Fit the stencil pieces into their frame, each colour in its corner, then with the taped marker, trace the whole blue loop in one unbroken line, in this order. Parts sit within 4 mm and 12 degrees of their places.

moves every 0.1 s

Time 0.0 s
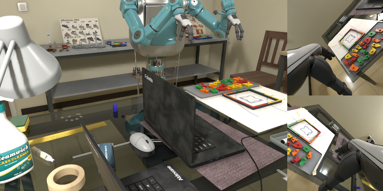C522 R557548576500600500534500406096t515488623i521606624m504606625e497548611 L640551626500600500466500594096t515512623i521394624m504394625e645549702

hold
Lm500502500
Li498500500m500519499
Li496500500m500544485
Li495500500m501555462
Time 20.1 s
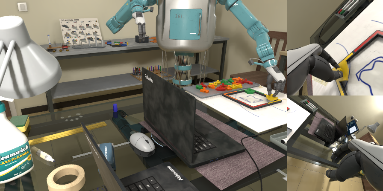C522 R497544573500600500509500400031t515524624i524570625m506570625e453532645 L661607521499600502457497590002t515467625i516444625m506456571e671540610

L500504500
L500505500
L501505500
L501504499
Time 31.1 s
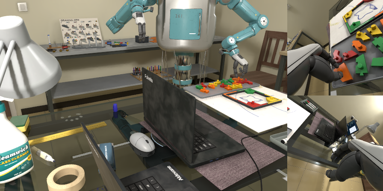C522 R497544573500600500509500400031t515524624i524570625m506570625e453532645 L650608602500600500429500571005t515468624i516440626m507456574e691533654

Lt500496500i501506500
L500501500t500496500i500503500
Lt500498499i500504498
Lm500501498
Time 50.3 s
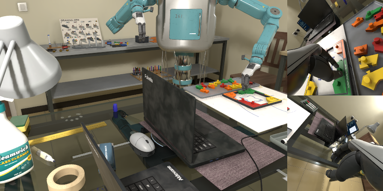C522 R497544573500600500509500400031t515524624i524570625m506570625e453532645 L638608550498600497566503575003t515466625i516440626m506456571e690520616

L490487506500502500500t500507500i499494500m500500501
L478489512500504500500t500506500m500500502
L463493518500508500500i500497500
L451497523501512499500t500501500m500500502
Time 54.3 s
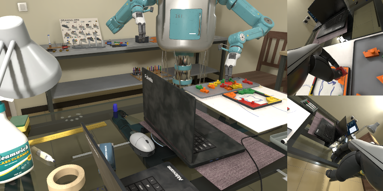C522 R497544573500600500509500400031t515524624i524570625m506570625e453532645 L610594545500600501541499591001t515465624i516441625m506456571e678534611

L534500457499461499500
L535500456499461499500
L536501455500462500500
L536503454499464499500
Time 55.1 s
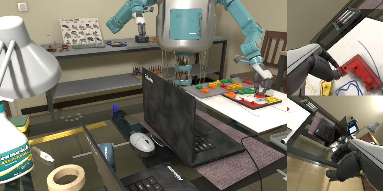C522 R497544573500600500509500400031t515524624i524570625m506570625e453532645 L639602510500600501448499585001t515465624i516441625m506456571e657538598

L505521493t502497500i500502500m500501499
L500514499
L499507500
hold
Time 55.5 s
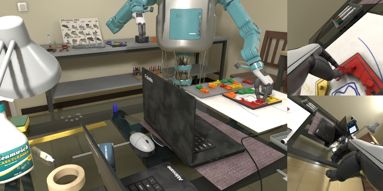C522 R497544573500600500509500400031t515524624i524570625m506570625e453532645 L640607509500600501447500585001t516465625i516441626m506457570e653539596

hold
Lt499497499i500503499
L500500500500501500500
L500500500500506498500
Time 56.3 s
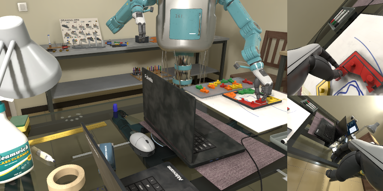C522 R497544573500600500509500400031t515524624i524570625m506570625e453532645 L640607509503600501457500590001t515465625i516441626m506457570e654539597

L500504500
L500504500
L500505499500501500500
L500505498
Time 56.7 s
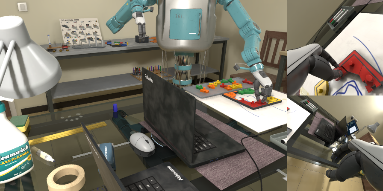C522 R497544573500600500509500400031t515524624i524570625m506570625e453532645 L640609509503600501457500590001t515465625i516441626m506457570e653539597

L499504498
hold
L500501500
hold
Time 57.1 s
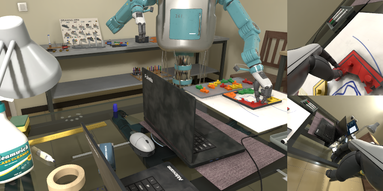C522 R497544573500600500509500400031t515524624i524570625m506570625e453532645 L640610509503600501457500590001t516465625i516441626m506457570e652539596

hold
L500500500
Lt500498500i500501500
L500499500t500499500i500501500
Lt500501500i500499500
L500499500t500502500i500498500
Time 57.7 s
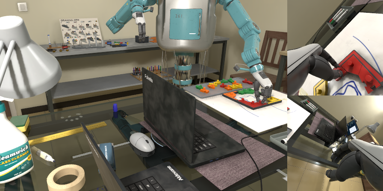C522 R497544573500600500509500400031t515524624i524570625m506570625e453532645 L640610509503600501457500590002t515466625i516440626m506457570e652539596

L500495500t500503500i500497500
L500489500t500503500i499497500e508496499
L498487506500503500500t500506500i499495500m500500502e516497504
L494488518500507500500t500505499e524500513
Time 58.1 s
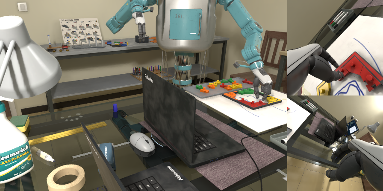C522 R497544573500600500509500400031t515524624i524570625m506570625e453532645 L639605510504600501460501592009t515470625i515436626m506457571e656538597

L489492533500514500500m500500502
L484496545501522501500m500500502
L481499555501529501500m500500502
L480500559501534502500
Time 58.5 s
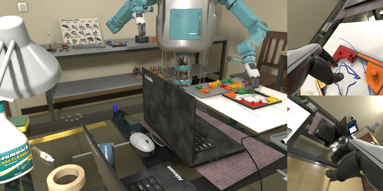C522 R497544573500600500509500400031t515524624i524570625m506570625e453532645 L632604530503600500493501600012t515473624i515434626m506457574e671538609

L479501560501536502500
L479501560501536502500e534477520
L480501556501533502500e527478515
L483501550501527502500
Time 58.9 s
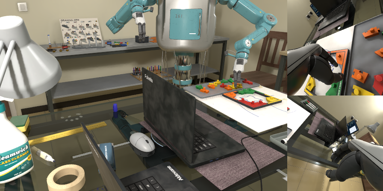C522 R497544573500600500509500400031t515524624i524570625m506570625e453532645 L624604554501600499541500591012t515473624i515434626m506457574e685530619

L486502539501519502500
L491504526501512501500
L495504514501506500500
hold
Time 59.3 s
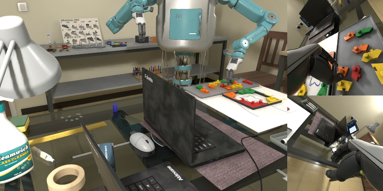C522 R497544573500600500509500400031t515524624i524570625m506570625e453532645 L620605564500600500554500584012t515473624i515434626m506457574e689528622

hold
hold
L500506500t500498500i501505499
L500511500t500496500i501507499
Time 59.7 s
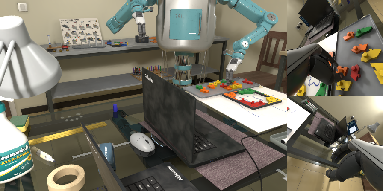C522 R497544573500600500509500400031t515524624i524570625m506570625e453532645 L620607564500600500554500584010t515472624i515437625m506457574e688528622

L500511500t500496500i501506500
L500507500t500496500i500504500
Lt500497500i500504500
Lt500497500i501505500
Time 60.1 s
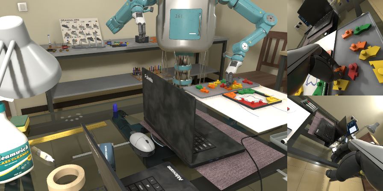C522 R497544573500600500509500400031t515524624i524570625m506570625e453532645 L620609564500600500554500584003t515467624i516442626m506457574e687530622

Lt500496500i501505500
Lt500498499i500502499
Lt500498499m500500498
Lm500500497
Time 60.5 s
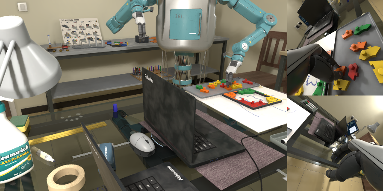C522 R497544573500600500509500400031t515524624i524570625m506570625e453532645 L620609564500600500554500584002t515467624i516443625m506457574e687530622

hold
L500497500
L500490500
L500484498
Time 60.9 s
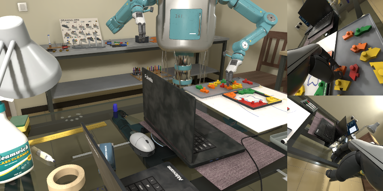C522 R497544573500600500509500400031t515524624i524570625m506570625e453532645 L620607564500600500554500584002t515467624i516443625m506457571e688529622

L501482497500498500500
L502484494500490500500
L502490490500478500500
L502496487500469500500
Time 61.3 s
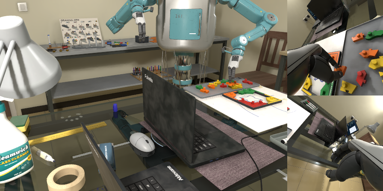C522 R497544573500600500509500400031t515524624i524570625m506570625e453532645 L621601560500600500535500594002t515467624i516443625m506457571e688529622

L502499486500464500500
L503499486500461500500e475528499
L503500487500460499500e470528496
L503500487500460499500e466528494
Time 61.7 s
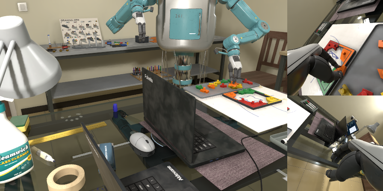C522 R497544573500600500509500400031t515524624i524570625m506570625e453532645 L622601555500600501480499598002t515467624i516443625m506457571e678540622

L502500489500460499500e462527492
L502500488500460499500e459524490
L502500488499460499500e457520487
L502501487500460499500e456515484
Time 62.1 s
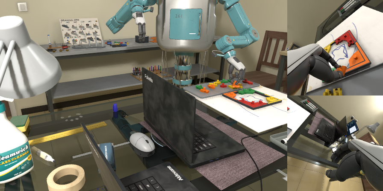C522 R497544573500600500509500400031t515524624i524570625m506570625e453532645 L623601550499600500429499571002t515467624i516443625m506457571e662550618

L502502486500460499500e455511482
L502504487500464499500e458506482
L502506488500471499500e465501483
L502510490500480499500
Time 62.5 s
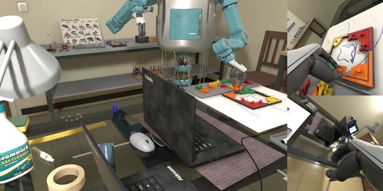C522 R497544573500600500509500400031t515524624i524570625m506570625e453532645 L625603545500600501405500530002t515467624i516443625m506457571e646553611

L501514495500491499500
L500512498
L500506500
hold
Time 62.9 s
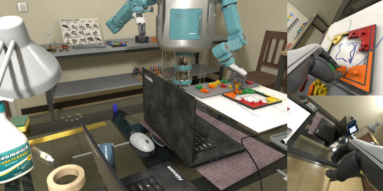C522 R497544573500600500509500400031t515524624i524570625m506570625e453532645 L625607544501600501403500526002t515467624i516443625m506457571e642553610

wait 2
L500501500
L500502500501500501500
L500504500
L500504500
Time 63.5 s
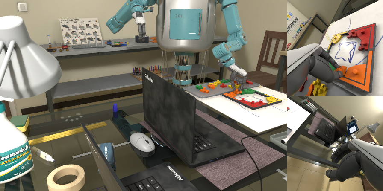C522 R497544573500600500509500400031t515524624i524570625m506570625e453532645 L625607544500600501403499526002t515467624i516443625m506457571e642553610

L500505500500501500500
L500505500500502500500
L500505501500504500500
L500504501500504500500
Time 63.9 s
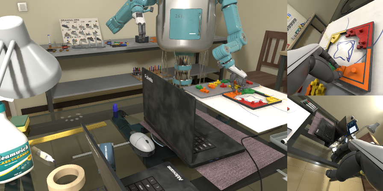C522 R497544573500600500509500400031t515524624i524570625m506570625e453532645 L625610544500600502404499529002t515467624i516443625m506457571e642554610

hold
L499501500
hold
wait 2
L500499500t500499500i500501500
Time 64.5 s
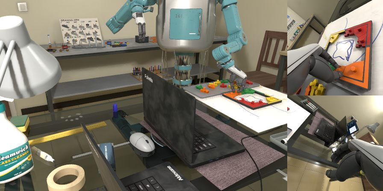C522 R497544573500600500509500400031t515524624i524570625m506570625e453532645 L624610544500600501405499531002t515467624i516443625m506457571e642554611

Lt500501500i500501500
L500499500i500499500
L500497500t500502500i500498500
L500491500t500502500i500497500
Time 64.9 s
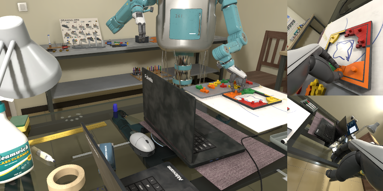C522 R497544573500600500509500400031t515524624i524570625m506570625e453532645 L624610544500600502405499531004t515468624i516442625m506457571e642554611

L501486503t500503500i499497500
L504486517500497500500t500503500i499494500m500500501
L507489533500494500500i499494500m500500502
L509494545500490500500m500500502
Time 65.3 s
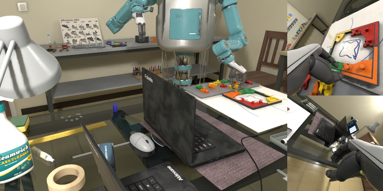C522 R497544573500600500509500400031t515524624i524570625m506570625e453532645 L626604551499600501404499527010t515472624i515437625m506457572e646555615

L508498550499487500500m500500502e486523552
L511501555500484499500i500499500e460529572
L514502564501481499500e453521578
L516502567500481498500e464509571
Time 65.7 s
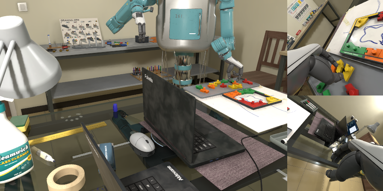C522 R497544573500600500509500400031t515524624i524570625m506570625e453532645 L630603574498600500400498505011t515472624i515434625m506457574e635564641

L515502565500483498500e477500563
L511503553500486499500e487496549
L507504536501491499500
L504504520501496499500
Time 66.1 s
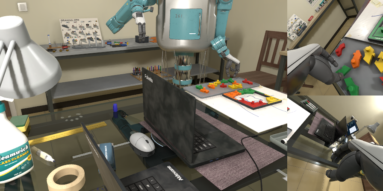C522 R497544573500600500509500400031t515524624i524570625m506570625e453532645 L635604596499600499401499486011t515472624i515434625m506457574e629564662

L502503508
hold
hold
hold
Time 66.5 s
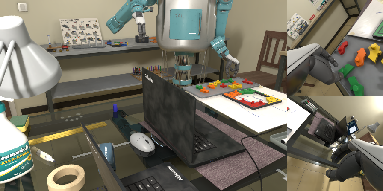C522 R497544573500600500509500400031t515524624i524570625m506570625e453532645 L635605598500600500401500485011t515472624i515434625m506457574e629563664

L500505500t500496500i500505500
L500510500
L500511500500499500500t500496500i501505500
L499508500t500497500i501506500
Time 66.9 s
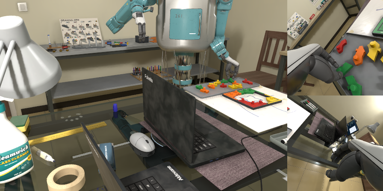C522 R497544573500600500509500400031t515524624i524570625m506570625e453532645 L635609598500600500401500484005t515468624i516440626m506457574e629563664

Lt500497500
Lt500497500i500506500
Lt500499500i500502499
Lt500499499i500503498m500500498
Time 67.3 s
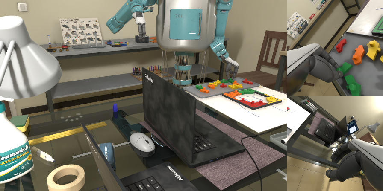C522 R497544573500600500509500400031t515524624i524570625m506570625e453532645 L635609598500600500401500484002t515467624i516443626m506457574e628563664

Lt500498499m500500497
Lt500496499i500504499
Li500503500m500500498
L501497500
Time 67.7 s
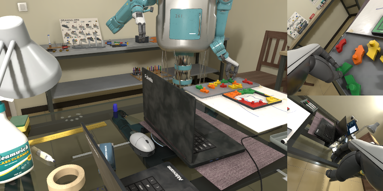C522 R497544573500600500509500400031t515524624i524570625m506570625e453532645 L635609598500600500401500484002t515467624i516443626m506456571e628563664

L500490500
L500484499500501500500
L501481497500502500500
L503484490500508500500e502501496
